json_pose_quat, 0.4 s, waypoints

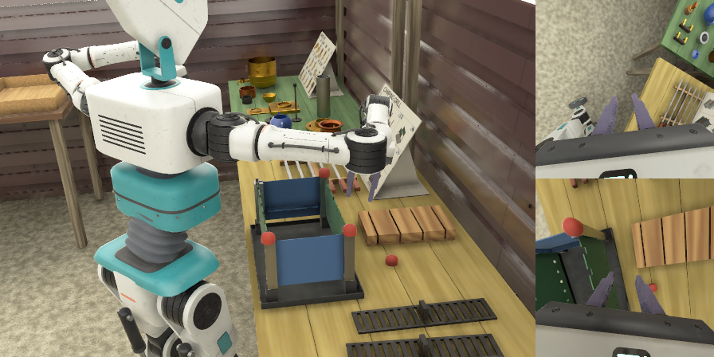R 423 -356 170, -5 17 -98, 42 -89 -17, 50. L 406 341 274, 24 0 -97, 95 -20 24, 34. Base. Camera -834 -1138 920, 68 60 -43, 64 -76 -6
{"right": {"position": [0.423, -0.356, 0.170], "rotation": [0.088, -0.973, -0.214, 0.006], "gripper": 0.050}, "left": {"position": [0.406, 0.341, 0.274], "rotation": [0.077, 0.769, 0.628, 0.095], "gripper": 0.034}, "base": [0.000, 0.000, 0.000]}

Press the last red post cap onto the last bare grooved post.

{"right": {"position": [0.411, -0.414, 0.139], "rotation": [0.046, -0.997, 0.063, 0.016]}, "left": {"position": [0.406, 0.341, 0.273]}}
